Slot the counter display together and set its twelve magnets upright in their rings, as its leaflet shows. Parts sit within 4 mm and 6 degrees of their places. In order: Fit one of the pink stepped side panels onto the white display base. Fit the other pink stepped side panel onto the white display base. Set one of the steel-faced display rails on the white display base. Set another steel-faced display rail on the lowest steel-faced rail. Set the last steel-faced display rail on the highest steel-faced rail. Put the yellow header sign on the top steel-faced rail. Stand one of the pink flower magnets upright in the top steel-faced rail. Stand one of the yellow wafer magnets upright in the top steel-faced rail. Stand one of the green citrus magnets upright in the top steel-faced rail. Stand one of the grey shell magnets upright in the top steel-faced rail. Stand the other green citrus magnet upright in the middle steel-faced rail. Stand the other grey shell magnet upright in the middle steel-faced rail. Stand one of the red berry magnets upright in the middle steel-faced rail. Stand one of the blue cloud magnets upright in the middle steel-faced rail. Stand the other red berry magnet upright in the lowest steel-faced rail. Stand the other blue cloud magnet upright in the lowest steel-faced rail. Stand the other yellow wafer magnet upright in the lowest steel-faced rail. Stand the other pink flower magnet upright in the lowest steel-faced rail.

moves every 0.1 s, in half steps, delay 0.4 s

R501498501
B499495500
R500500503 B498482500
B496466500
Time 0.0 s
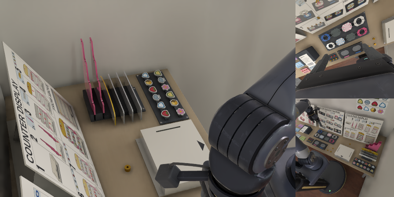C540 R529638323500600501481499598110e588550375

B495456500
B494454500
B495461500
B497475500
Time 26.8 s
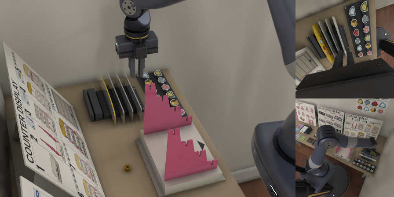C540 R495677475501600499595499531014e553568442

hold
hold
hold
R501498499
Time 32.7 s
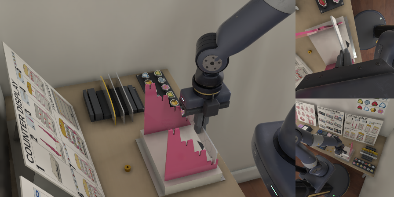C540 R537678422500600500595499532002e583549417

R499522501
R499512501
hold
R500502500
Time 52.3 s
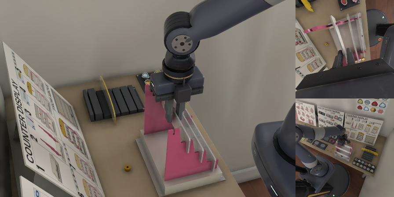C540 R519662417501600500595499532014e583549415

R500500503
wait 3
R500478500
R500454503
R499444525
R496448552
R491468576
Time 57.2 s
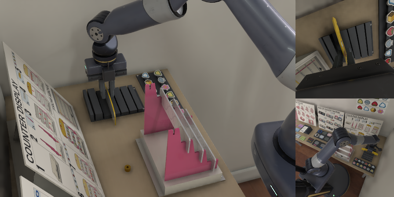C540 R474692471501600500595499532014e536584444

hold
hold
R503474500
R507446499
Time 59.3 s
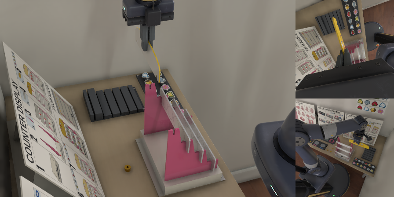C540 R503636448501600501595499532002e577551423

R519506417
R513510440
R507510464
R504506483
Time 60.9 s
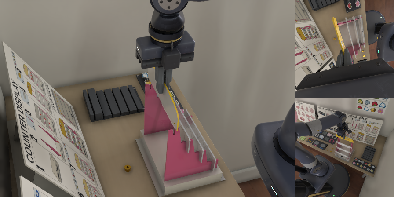C540 R511639414501600500595499532002e588548414

R500520500
R501518501
R501518501
R500520500
R500522500
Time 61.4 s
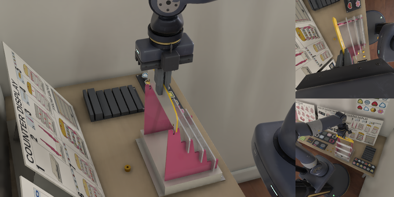C540 R511641414501600500595499532002e587548414

R501520501
R501512501
hold
hold
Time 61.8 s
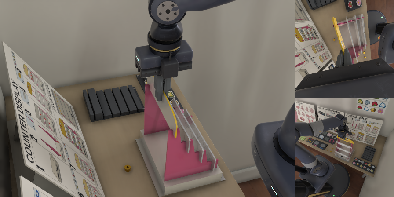C540 R511645414501600500595499532002e586549414

R500504500500500500512
hold
hold
hold
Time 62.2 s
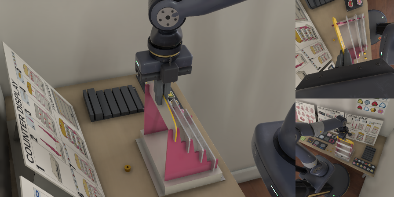C540 R511647414501600500595499532002e584549414

R501488501
R501472501
R501456501
R501446501
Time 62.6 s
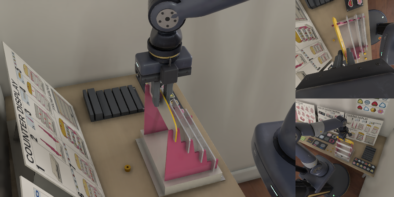C540 R511648414501600500595499532014e584549414

R500450500
R500462500
R501478501
R501490501
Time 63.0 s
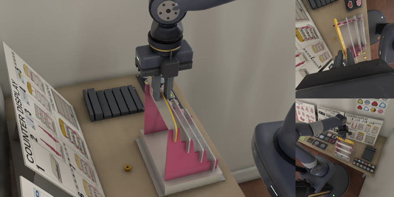C540 R511643414501600500595499532014e587549414

hold
hold
hold
B497499500
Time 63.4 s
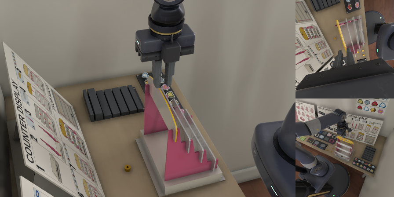C540 R511634414501600500595499532014e590548414

B490495500
B479489500
B467483500
B458478500
B452474500
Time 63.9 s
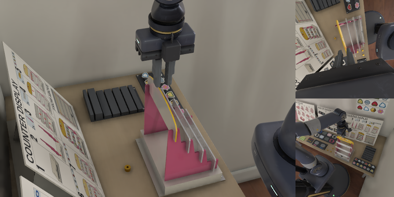C540 R511634414501600501595499532014e590548414

B447472500
B443470500
B443470500
B445471500
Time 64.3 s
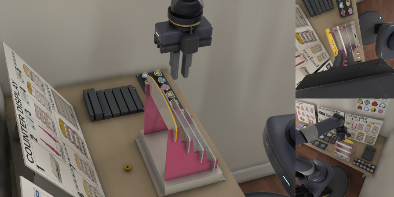C540 R523634423501600501595499532014e602548423

B451475500
B457478500
B467483500
B477488500
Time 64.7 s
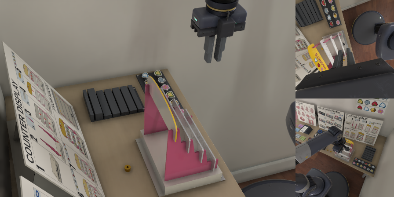C540 R544634440501600500595499532014e623548440

B488494500
hold
hold
hold
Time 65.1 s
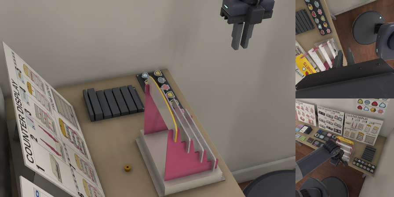C540 R561634454501600500595499532014e640548453

hold
R498502504
R488512516500504497500
R476522533500508497518
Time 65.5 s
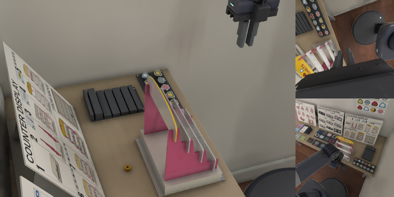C540 R564634455501600500595499532014e642548455

R461538552499510496500
R452548563500512494500
R445556567500512494500
R443556566500510497500
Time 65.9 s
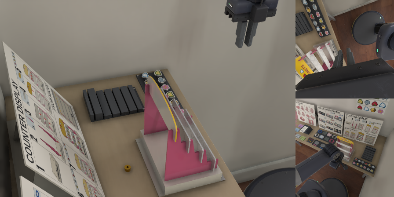C540 R562635457502600500595498531014e640548455

R442560561499508499500
R441562560
R440564555501502501500
R440568550
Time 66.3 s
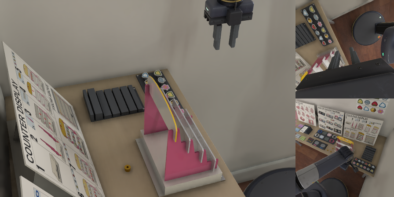C540 R554643467505600500597495524032e625552459

R440572541500498503500
R440576536500494506500
R442580526501490507500
R446584515503486506500
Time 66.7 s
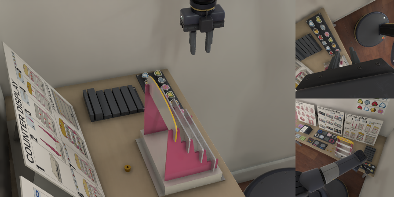C540 R541657480507600499598494519032e608561466

R455580504503484506500
R468570497501484507500
R483552496501488504500
R494534497
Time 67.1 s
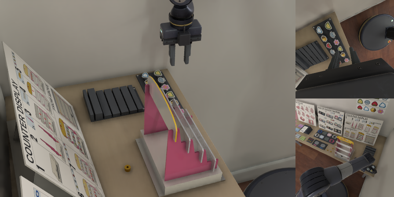C540 R526675490504600499597496522032e593573472

R499516499
hold
hold
hold
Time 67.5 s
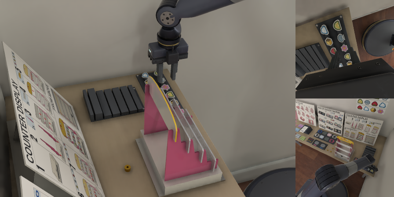C540 R519691490502600500595498532032e584584473

hold
hold
R504496499
hold
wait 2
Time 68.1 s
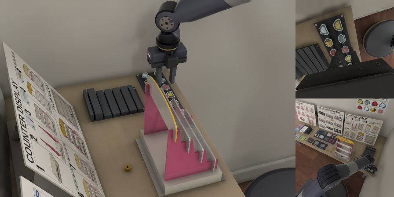C540 R518693490501600500594499533032e584585473

R503512500499502501500
R504522499499504501500
R504524499
R503516500501502501500
R503508500
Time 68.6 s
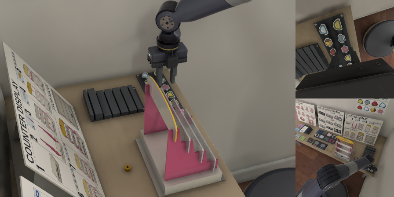C540 R519693490501600500594499533032e584584473

hold
hold
R501498501500500500486
hold
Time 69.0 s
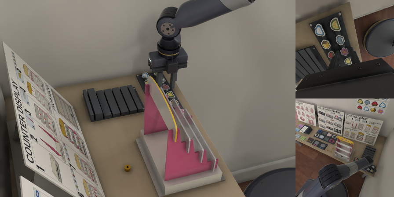C540 R519697490501600500595499531032e583586473

hold
R501500499
hold
R501500499500500500495
hold
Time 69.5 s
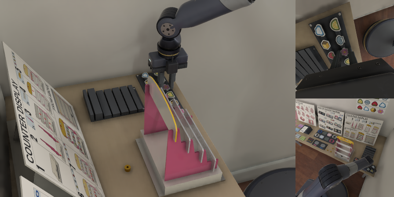C540 R519697490501600500595499531023e582586473

hold
R504476502500502503500
R508450500500504508500
R517436498503508521500
R527438491506510530500
R535438479506510536500
R538440465504510537500
R540444452503506538500
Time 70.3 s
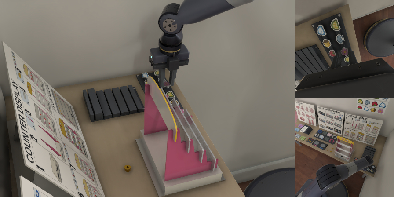C540 R520693490498600500596502529022e585582473

R541450441501504537500
R541454427500500538500
R539458418500496538500
R536462412497494538500
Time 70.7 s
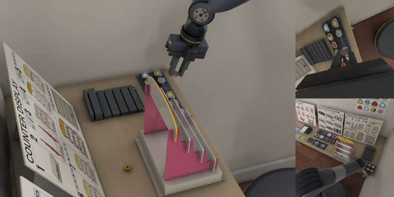C540 R526680486473596505594525522022e602566468

R534466407496492537500
R530468402493488536500
R526472395491486535500
R520476392487484533500
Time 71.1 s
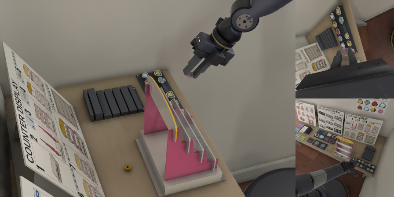C540 R535670470447584506583551522022e618555460

R516480393484482533500
R506484394484482533500
R497488397483482532500
R487492403482484533500
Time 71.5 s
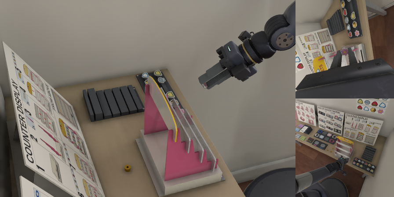C540 R542663450426567498564572525022e628551453

R478494411479486533500
R468498421479490533500
R460502436480494532500
R455504451480496529500
